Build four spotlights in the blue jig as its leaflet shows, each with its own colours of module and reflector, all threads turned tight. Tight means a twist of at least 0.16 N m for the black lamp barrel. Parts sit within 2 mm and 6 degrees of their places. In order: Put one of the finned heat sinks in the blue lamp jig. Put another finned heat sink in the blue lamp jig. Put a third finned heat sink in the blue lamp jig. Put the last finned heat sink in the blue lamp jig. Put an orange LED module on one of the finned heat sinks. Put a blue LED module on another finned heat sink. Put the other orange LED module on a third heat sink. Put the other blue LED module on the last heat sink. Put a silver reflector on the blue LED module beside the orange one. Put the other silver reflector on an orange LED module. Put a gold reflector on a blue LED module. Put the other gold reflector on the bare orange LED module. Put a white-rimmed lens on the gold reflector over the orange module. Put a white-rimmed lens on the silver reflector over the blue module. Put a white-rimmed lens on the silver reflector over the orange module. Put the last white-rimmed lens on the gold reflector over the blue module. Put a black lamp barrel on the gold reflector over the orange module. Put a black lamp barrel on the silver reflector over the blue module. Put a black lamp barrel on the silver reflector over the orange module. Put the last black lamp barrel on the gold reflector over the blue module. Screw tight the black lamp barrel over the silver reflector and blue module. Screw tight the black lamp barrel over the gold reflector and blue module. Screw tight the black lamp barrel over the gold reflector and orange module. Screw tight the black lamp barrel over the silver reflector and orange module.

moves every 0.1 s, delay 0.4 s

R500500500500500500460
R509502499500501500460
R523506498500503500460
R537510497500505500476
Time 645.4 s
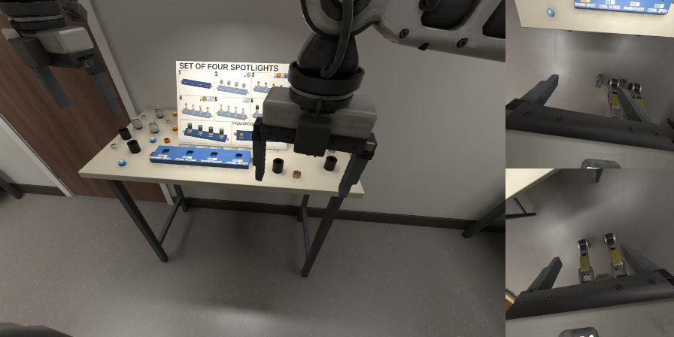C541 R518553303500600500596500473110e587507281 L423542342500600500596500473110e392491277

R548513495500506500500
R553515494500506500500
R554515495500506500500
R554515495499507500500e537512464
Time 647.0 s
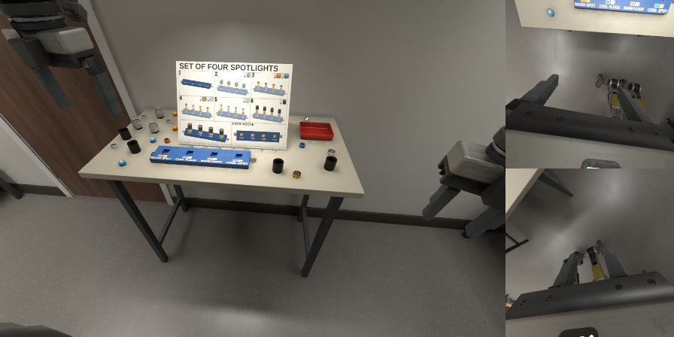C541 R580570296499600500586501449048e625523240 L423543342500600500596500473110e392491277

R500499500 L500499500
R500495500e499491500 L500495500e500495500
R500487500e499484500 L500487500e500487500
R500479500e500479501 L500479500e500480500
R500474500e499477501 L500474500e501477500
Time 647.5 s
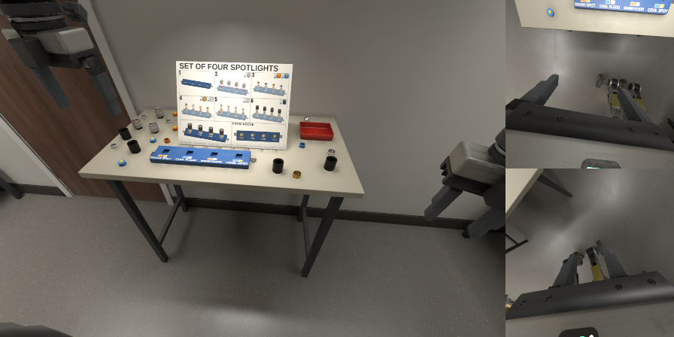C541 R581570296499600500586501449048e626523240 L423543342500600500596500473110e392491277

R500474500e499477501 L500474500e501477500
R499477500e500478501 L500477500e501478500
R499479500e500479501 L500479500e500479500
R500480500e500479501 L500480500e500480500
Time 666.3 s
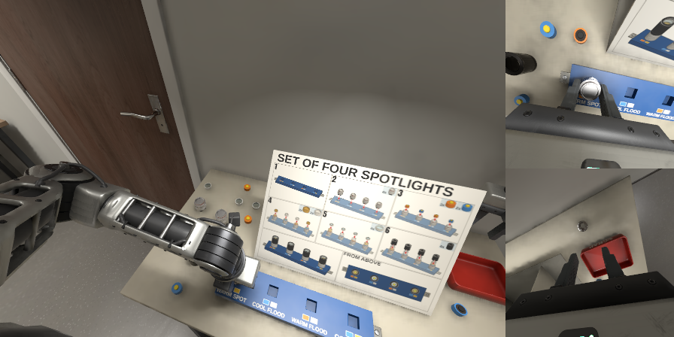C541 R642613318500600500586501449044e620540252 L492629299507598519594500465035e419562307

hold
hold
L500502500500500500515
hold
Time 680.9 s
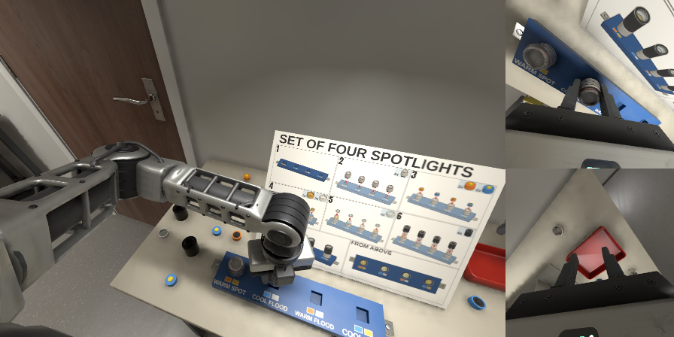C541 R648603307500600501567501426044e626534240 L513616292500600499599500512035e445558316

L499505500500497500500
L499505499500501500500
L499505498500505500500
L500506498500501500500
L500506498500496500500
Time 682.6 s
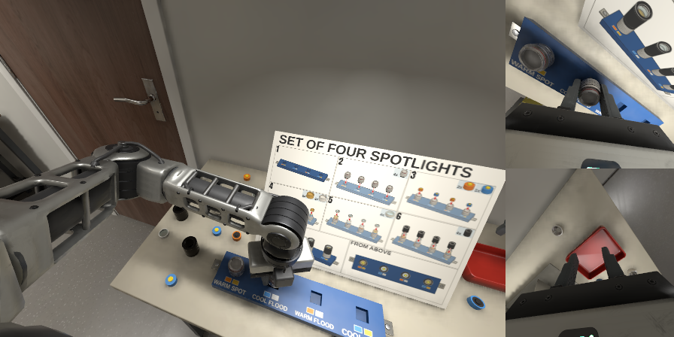C541 R648604307500600501567501426044e626534240 L513617292501600499599499510035e444558316

hold
L498503501
L498499502
L498496502
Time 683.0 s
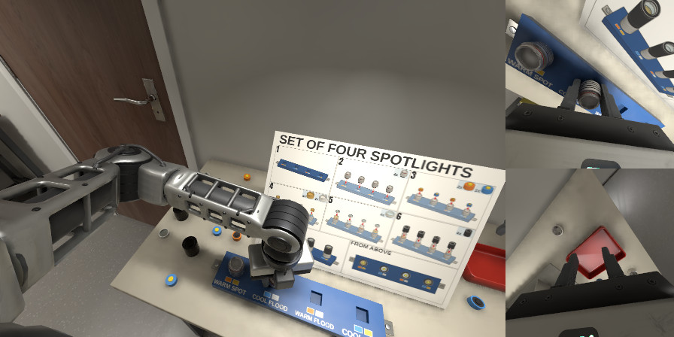C541 R648604307500600501567501426044e626534240 L513619292501600500599499511035e445559315

L498495501
L500496500
hold
hold
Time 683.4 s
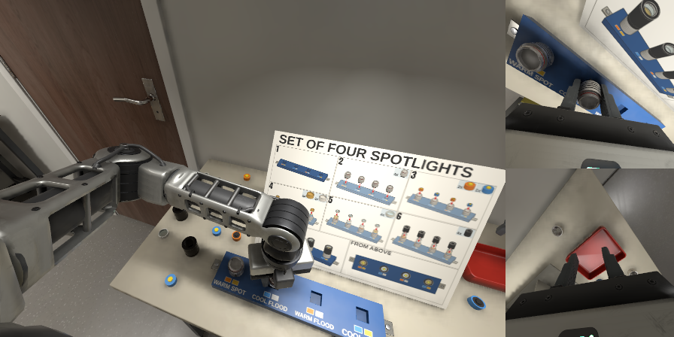C541 R648604307500600500567500426044e625534240 L513618292500600499599500512035e445559315

hold
L500502501500508500500
L501504501500515500500
L501504501500519499500
L500503500500518500500
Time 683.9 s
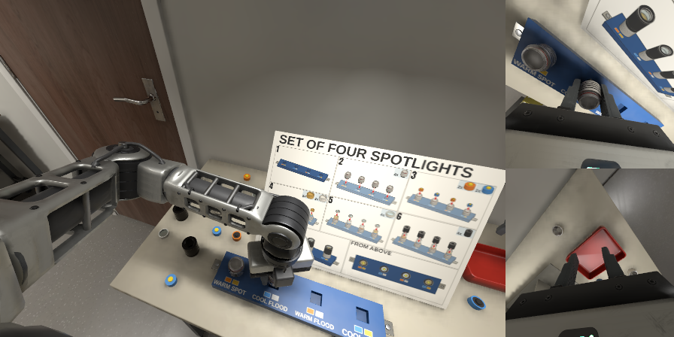C541 R648604307500600501567501426044e626534240 L513617292500600500599501512035e445558316

L500503500500511500500
L500505500500502500500
L500505500500493500500
L499505500500485500500e498503499
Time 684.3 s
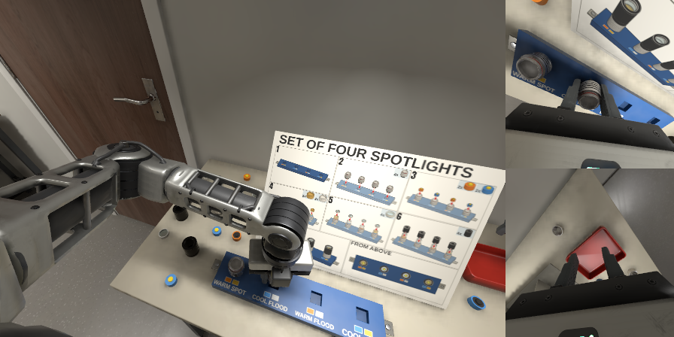C541 R648604307500600501567501426044e626534240 L513618293500600500600500494035e445557316

L499505500500481500500
L498505499500480500500
L498505499499480500500
L498505499499480500500
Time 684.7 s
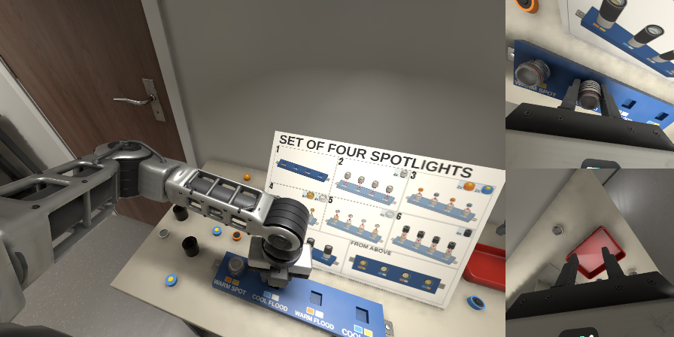C541 R648604307500600501567501426044e626534240 L513619293500600500599500488035e445557316

L498506499499480500500
L498506498500481500500
L498508499
L498510499
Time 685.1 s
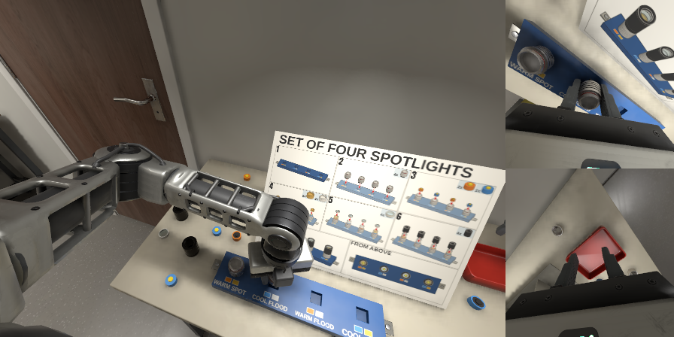C541 R648604307500600501567501426044e626534240 L513619293500600500599500514035e445559315

L498512499499500501500
L498513499
hold
L498512500
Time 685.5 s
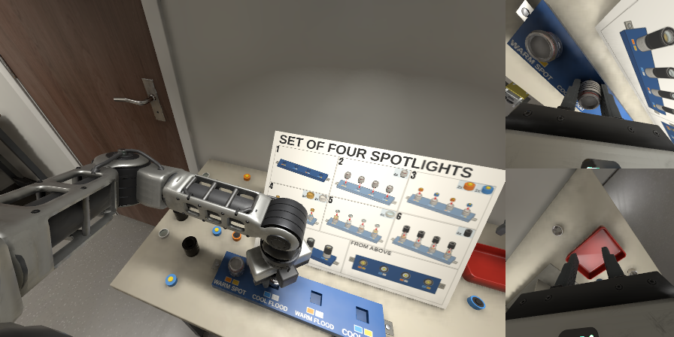C541 R648604307500600501567501426044e626534240 L513619293500600500593500536035e444561314

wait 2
L498506500
L498501500
L498498500
L498496500500500500500
hold
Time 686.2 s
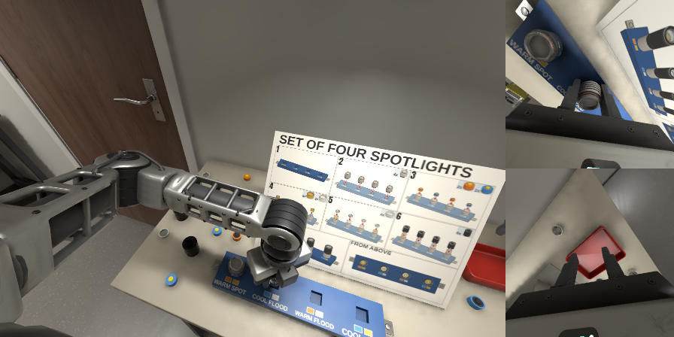C541 R648604307500600501567501426044e626534240 L513619293500600500593500536035e444561314

hold
hold
L500502500500501500500
L500503499500503500500
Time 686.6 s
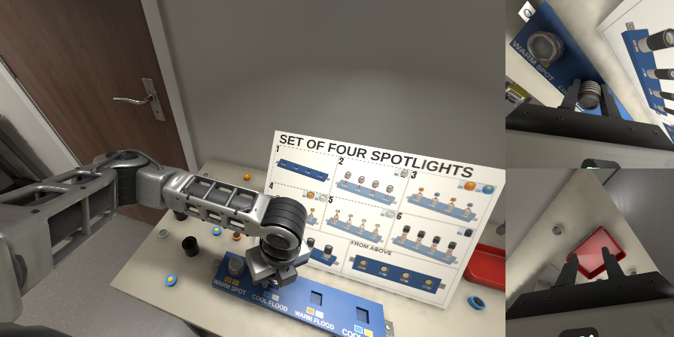C541 R648603307500600501567500426044e626534240 L512618293500600500593500536035e443561314

L500503499500509500500e501496502
L501502500500514500500
L500503501500510500500
L500505500
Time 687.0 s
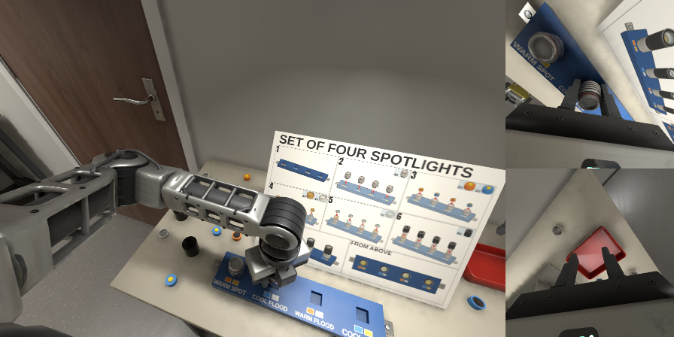C541 R648604307500600501567501426044e626534240 L512619293500600500594500535035e443561314

L499506500500493500500
L499506500500485500500
L498506500500481500500
L498506499500480500500
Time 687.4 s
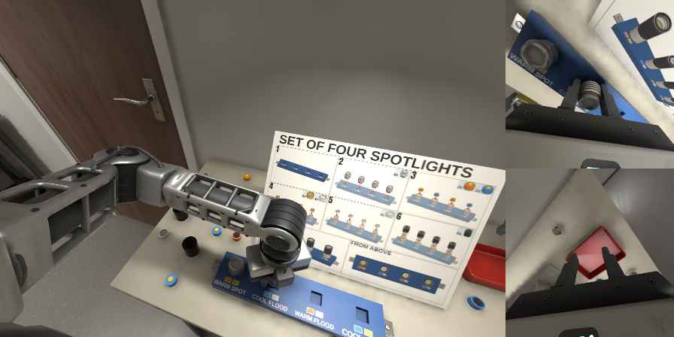C541 R648604307500600501567501426044e626534240 L512619293500600500598500521035e444560315

L498506498499480500500
L498506497499480500500
L498506497499479500500e498506497
L498507497499481500500
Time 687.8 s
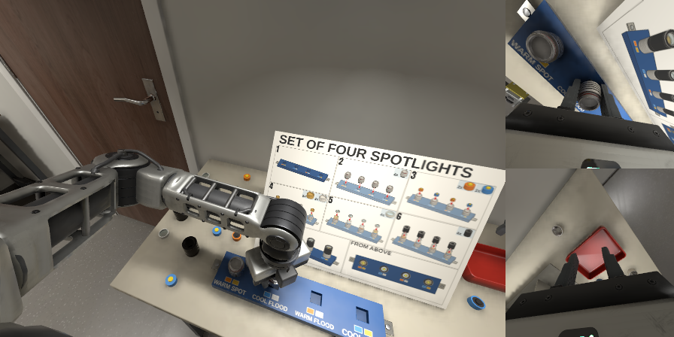C541 R648604307500600501567501426044e626534240 L512619293500600500592500540035e444561314

L498509497
L498511497
L498513497499499501500
L498514497
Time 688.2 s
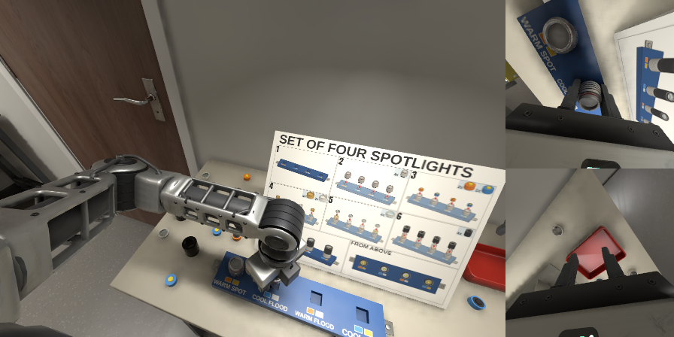C541 R648604307500600501567500426044e626534240 L512619293500600500577500564035e443563313

L498515497
hold
hold
L499508497
L499502497
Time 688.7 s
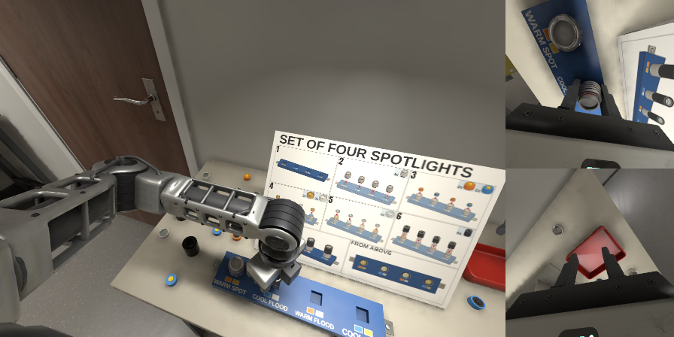C541 R648603307500600501567501426044e626534240 L512619293500600500574500567035e443564313

L499498497
L499496498
L500496500
hold
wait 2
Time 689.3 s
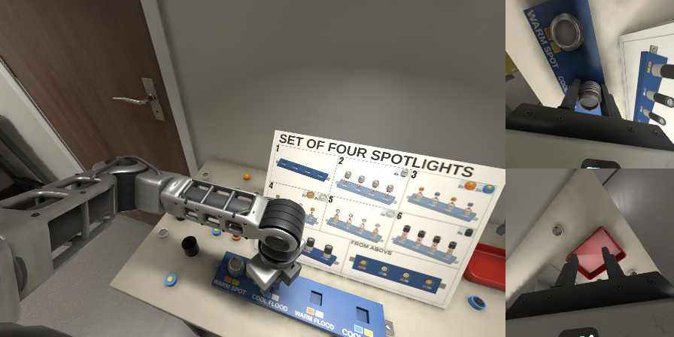C541 R648603307500600500567500426044e626534240 L512619292500600500574501568035e443564313

L500502500500501500500
L501504501500503500500
L501503501500509500500
L501502501500514499500
L500503500500511499500
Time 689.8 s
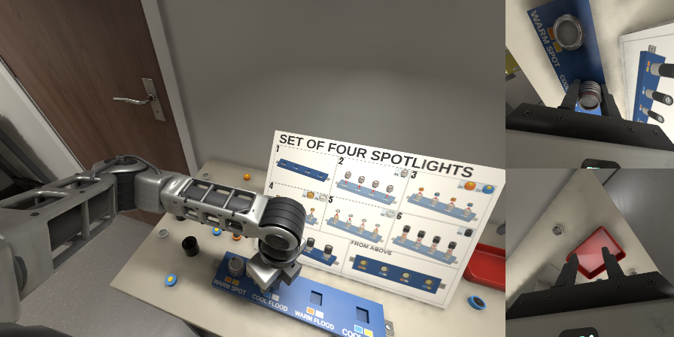C541 R648603307500600501567501426044e626534240 L512618292500600500573501568035e443563313

L500505500500503500500
L499505500500493501500
L499505500500485500500
L499505499500481500500
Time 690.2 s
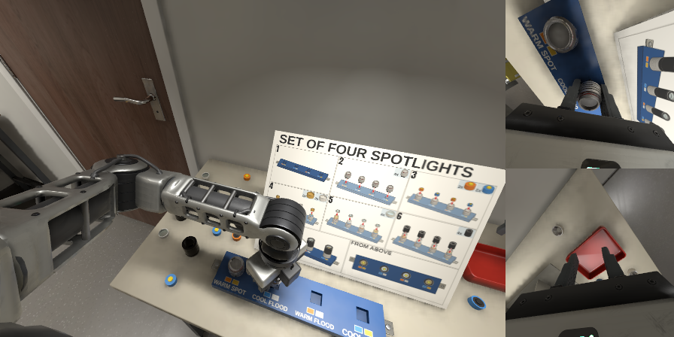C541 R648603307500600501567501426044e626534240 L512619293500600500581500559035e443563313

L499505499500480500500e497505497
L499505498499480500500
L499506498499480500500
L499506498500480500500
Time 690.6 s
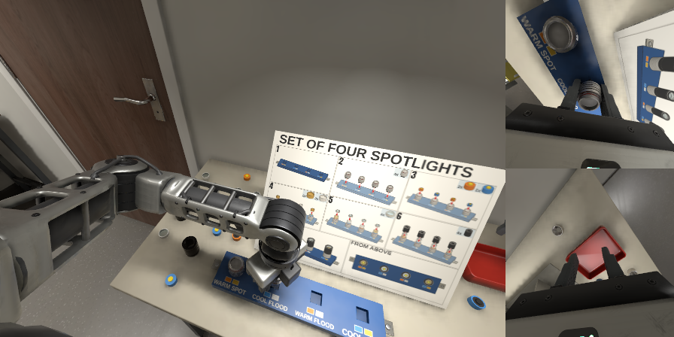C541 R648603307500600501567501426044e626534240 L512619293500600500577500564035e443564313

L498506498500481500500e497515491
L499508498e497514491
L500510498499497500500
L500512498
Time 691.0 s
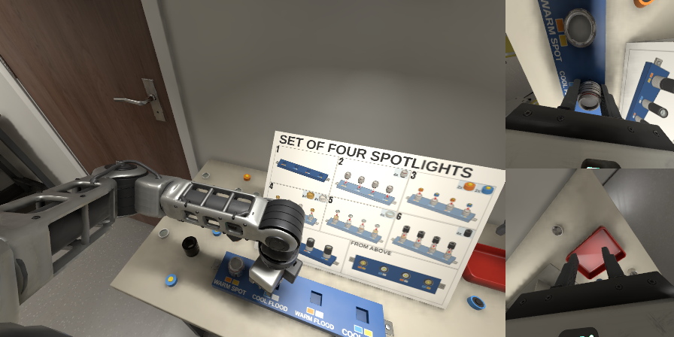C541 R648604307500600501567501426044e626534240 L512619293500600500557500582035e442566312

L500514498
hold
hold
L501508498
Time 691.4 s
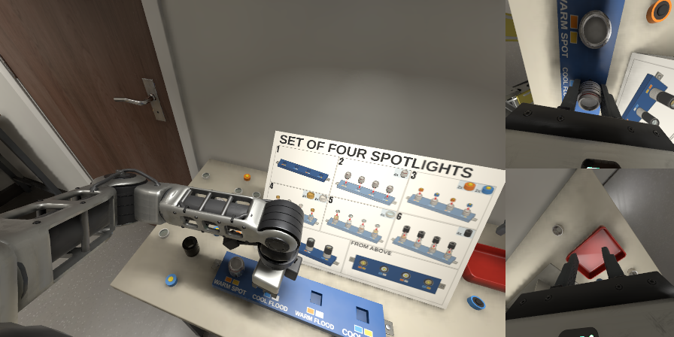C541 R648604307500600501567501426044e626534240 L512619293500600500544500590035e442569310

L501502498
L501498498
L502496498
L501496500500500500500
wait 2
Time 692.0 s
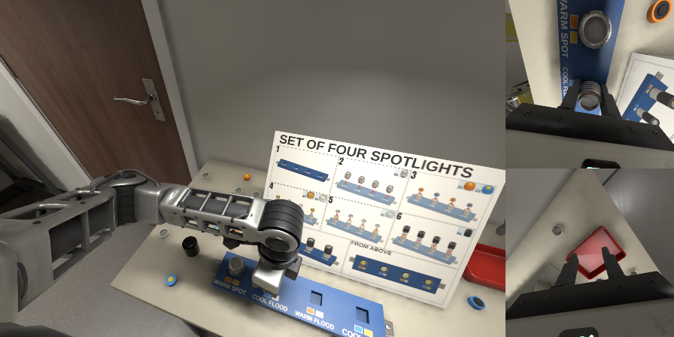C541 R648604307500600500567500426044e626534240 L512619292500600500543500590035e442569309

hold
L500501500500501500500
L500502500500503500500
L500502500500509500500
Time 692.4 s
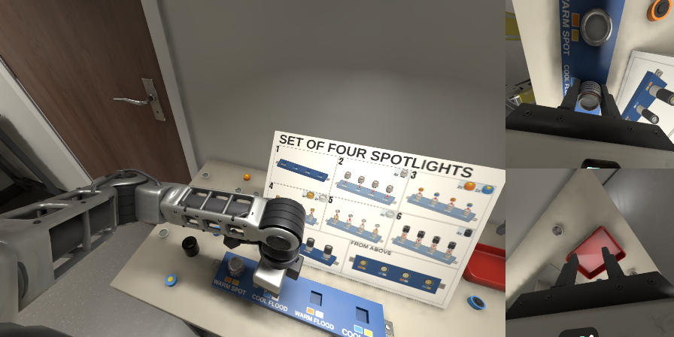C541 R648604307500600501567501426044e626534240 L512618292500600499544501590035e442569310

L500501500500514500500
L500503500500511500500
L500505500500503500500
L500504500500493500500
L500503500500485500500
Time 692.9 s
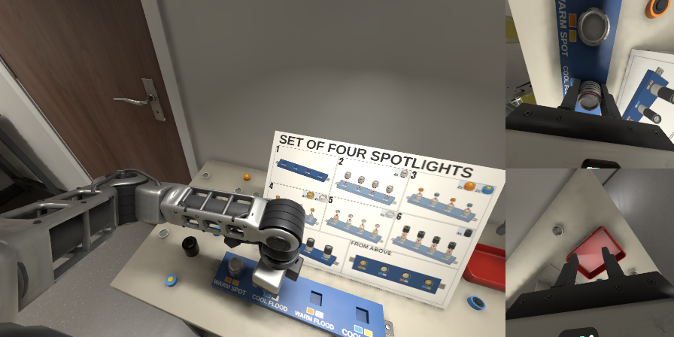C541 R648604307500600501567501426044e626534240 L512619292500600499549501587035e442569310

L500503499500481500500e499518488
L500503498500480500500e499537472
L500503498500480500500e502548458
L500503499500480500500e505546453
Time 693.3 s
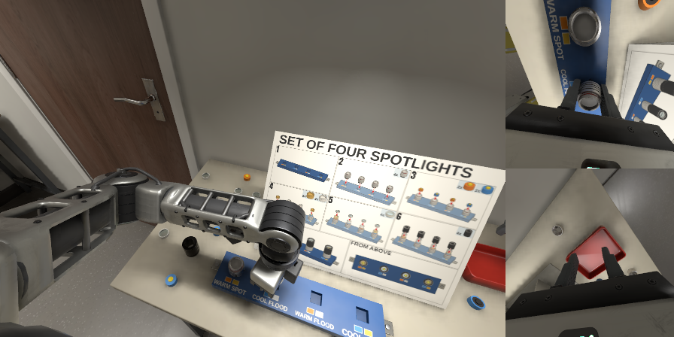C541 R648604307500600501567501426044e626534240 L512619292500600500554500584035e442569310

L500504499499481500500e508538455
L499505499500485500500e507526466
L499507499e501513482
L499509499499499500500
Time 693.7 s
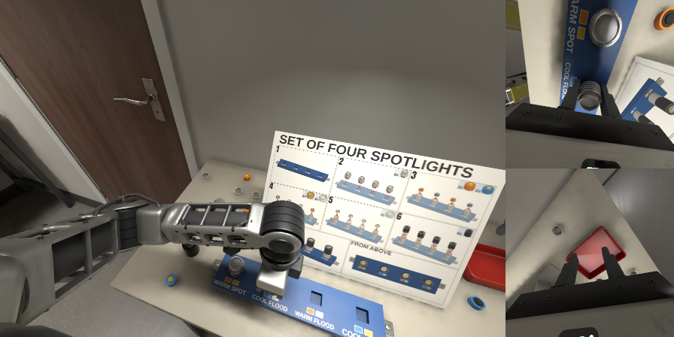C541 R648604307500600501567500426044e626534240 L512619292500600500530500596035e443581300

L499511499
L499512499
L499513499
hold
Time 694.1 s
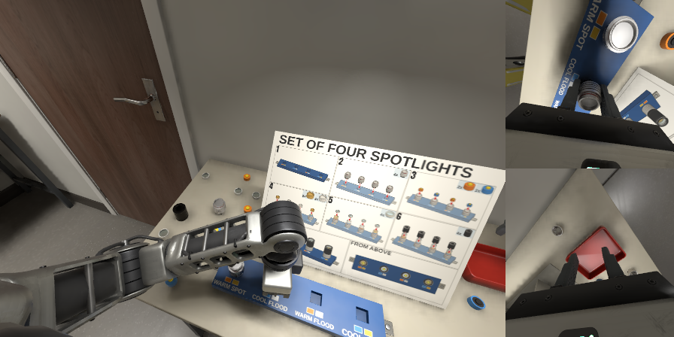C541 R648604307500600501567501426044e626534240 L512619292500600500511500599035e446592287

hold
L499507499
L499502499500501500500
L499499499e497498504
L499498500e497496505
L500498501500500499500
hold
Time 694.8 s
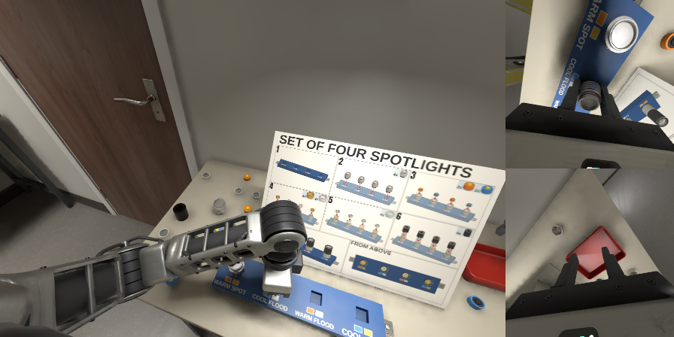C541 R648604307500600501567501426044e626534240 L512619292500600500511500599035e446592287

L500499500
hold
hold
L500501500
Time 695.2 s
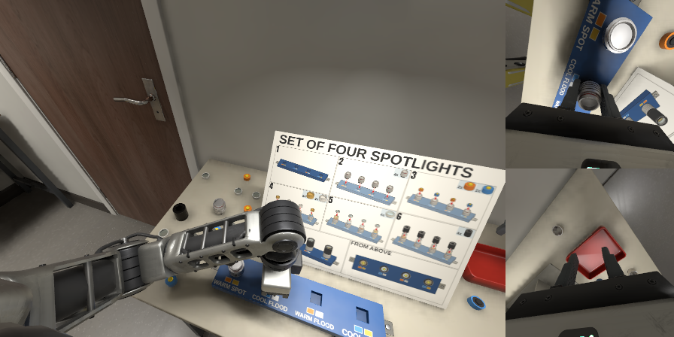C541 R648604307500600501567501426044e626534240 L512619292501600500512500599035e445591288

L499501499500501501500
L499501499
L500500500500502500500
L501501501500508500500
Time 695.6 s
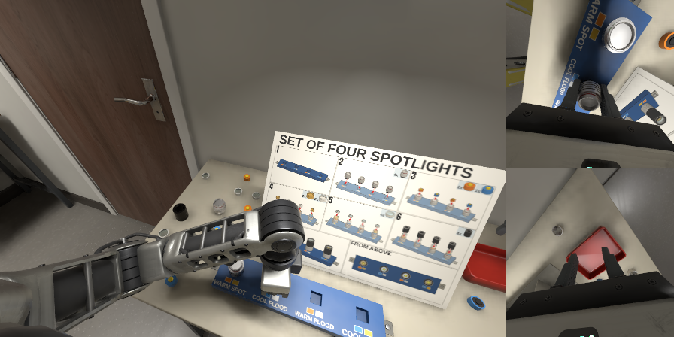C541 R648604307500600501567501426044e626534240 L512619292501600500512500599035e445591288

L500502501500514500500
L500503500500511500500
L500504500500503500500
L499505500500493500500
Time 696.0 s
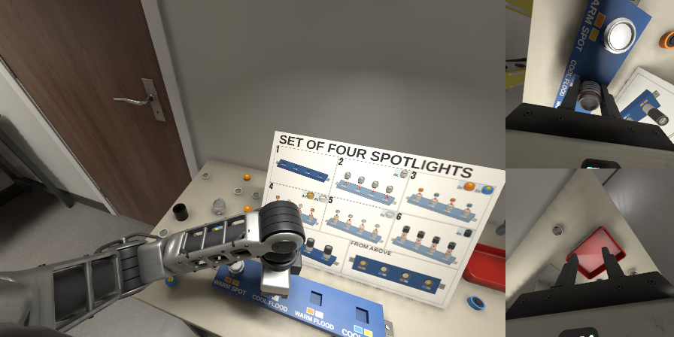C541 R648604307500600501567500426044e626534240 L512619292500600500515500599035e445591288

L499505500500485500500
L500506499499482499500e501510485
L500506499499488499500e501509487
hold
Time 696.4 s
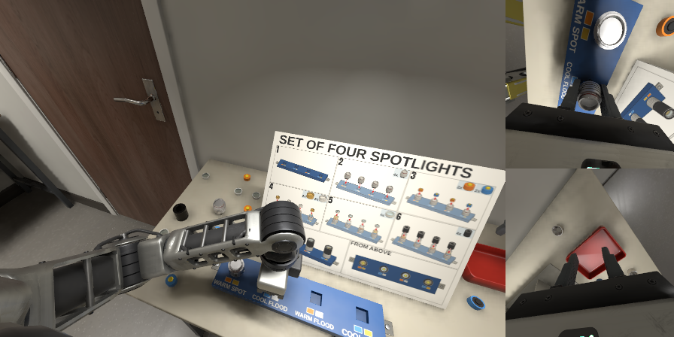C541 R648604307500600501567501426044e626534240 L512619292500600500525500597035e444590290

hold
hold
L500501499500507500500
L500497499500514500500e498493511
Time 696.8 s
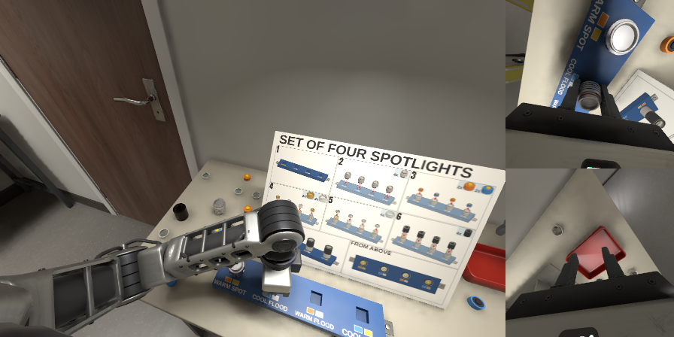C541 R648604307500600501567501426044e626534240 L512619292501600500507500600035e445593286

L501493499499518500500
L502492499499519499500
L505494498499519499500
L507497497500518498500
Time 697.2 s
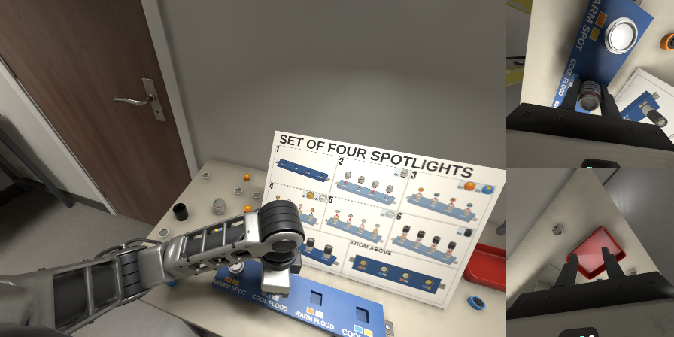C541 R648604307500600501567500426044e626534240 L512619292501600500514500599035e445593286

L509498497499518498500
L510499496498519498500e503493509
L511500496498519497500e503487516
L511500495498518497500e502485517
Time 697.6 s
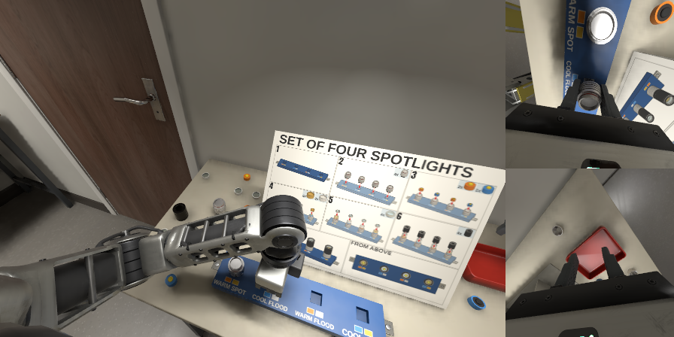C541 R648603307500600501567500426044e626534240 L513616292502600499541501591035e445589291

L511500495498518498500e504484518
L511501495498518498500e505486515
L510502496498519498500
L509502497498519498500
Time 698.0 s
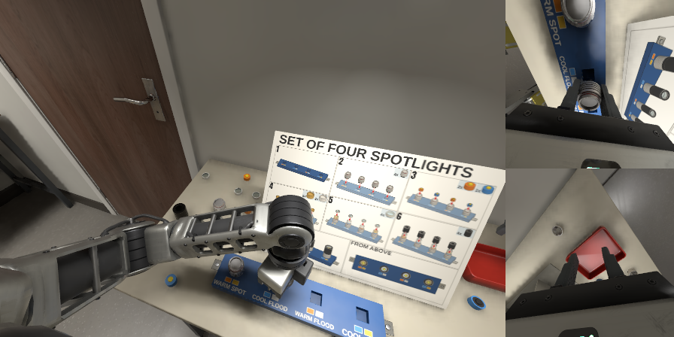C541 R648604307500600501567500426044e626534240 L518616290505600496564500577035e447586295

L507502497498518499500
L505503498498518499500
L503503498499518499500
L500503499500519500500
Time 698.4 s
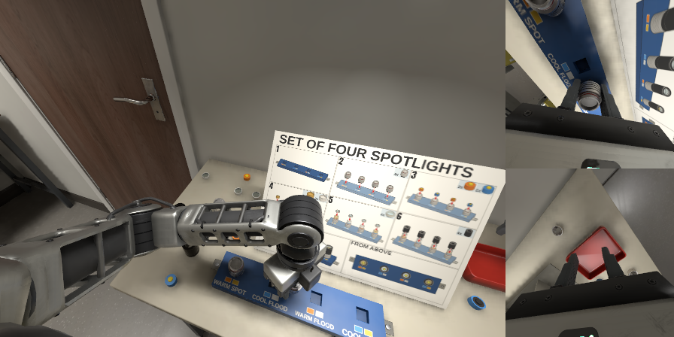C541 R648604307500600500567500426044e626534240 L522617288506599491583500556035e449580301

L500503499500519500500
L500502500500517500500
L500501500500510500500
L500500500500504500500
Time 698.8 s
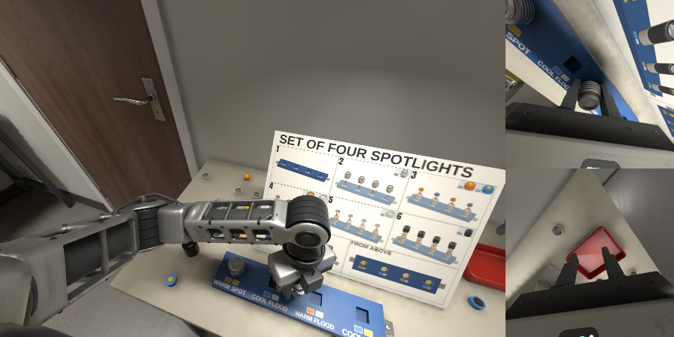C541 R648604307500600501567500426044e626534240 L524618287504599488595500532035e452579302

hold
hold
L499500500500500500517
hold
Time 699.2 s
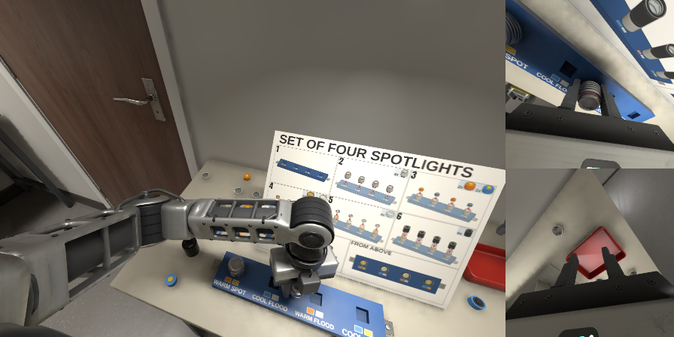C541 R648604307500600501567500426044e626534240 L524619287501599487599500512035e453577304

hold
hold
L500498500
L500487500e502491507
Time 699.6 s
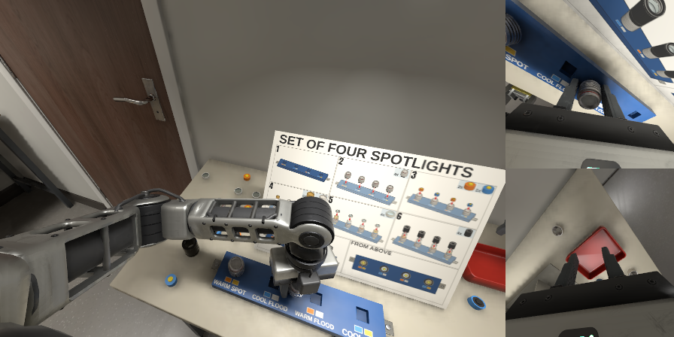C541 R648604307500600501567500426044e626534240 L524619287501599487599500512052e453577304

L501475501e504479515
L500471501e504473518
L500474499500502500500e504474517
L499479496502507500500e506475515
L498483492503512500500e507477512
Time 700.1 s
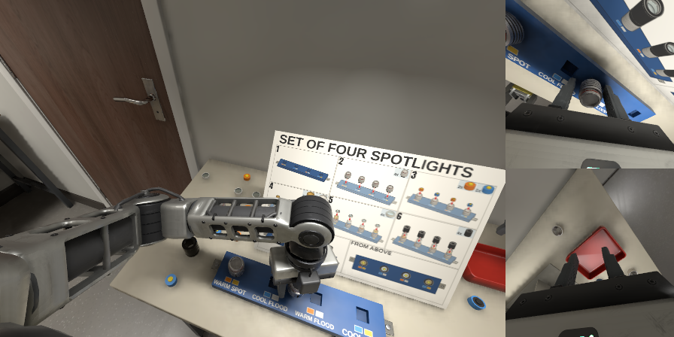C541 R648604307500600501567500426044e626534240 L524617287501599487599500512052e453576305

L496489487504516500500e508484507
L495494484505517500503e508486506
L495498485505517500500e507489504
L496501488504517499500e506493502
